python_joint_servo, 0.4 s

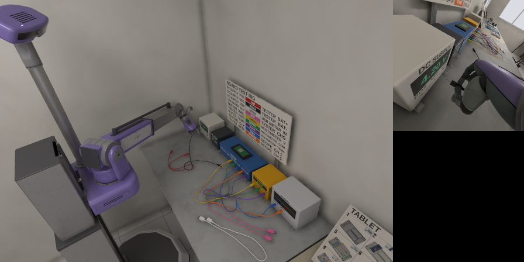R joints -37 74 277 -37 -90 140, 699 322 53, 27 -1 -96, -5 -100 0, 0, tips 18 38 105, 19 56 103, 7 33 70, -8 29 64, -17 31 56. Torso joints 697. Base. Camera 27 -977 1098, 38 73 -57, 84 -53 -12
arm.servo_j([-0.639, 1.298, 0.277, -0.645, -1.570, 2.439])
arm.gripper.move(0.000)
arm.move_thumb(0.018, 0.038, 0.105)
arm.move_index(0.019, 0.056, 0.103)
arm.move_middle(0.007, 0.033, 0.070)
arm.move_ring(-0.008, 0.029, 0.064)
arm.move_little(-0.017, 0.031, 0.056)
torso.move(0.697)
base.move(0.000, 0.000, 0.000)

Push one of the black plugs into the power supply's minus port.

arm.servo_j([-0.631, 1.273, 0.296, -0.647, -1.551, 2.453])
arm.move_thumb(0.021, 0.058, 0.087)
arm.move_index(0.023, 0.039, 0.092)
arm.move_middle(0.007, 0.032, 0.071)
arm.move_ring(-0.008, 0.029, 0.063)
arm.move_little(-0.016, 0.031, 0.057)
